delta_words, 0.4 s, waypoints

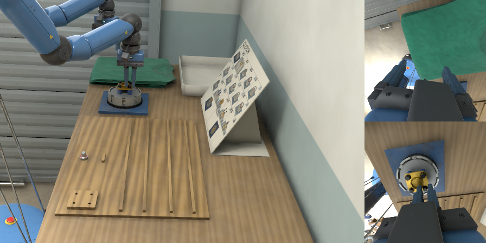R -148 678 1607, 0 100 0, 100 0 8, 15. L -278 640 1919, 0 100 0, 94 0 -35, 94. Base. Camera 777, 3 46 89, 100 -7 0

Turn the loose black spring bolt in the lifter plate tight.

R right 1 near 1 ccw 28 L right 0 B500500500
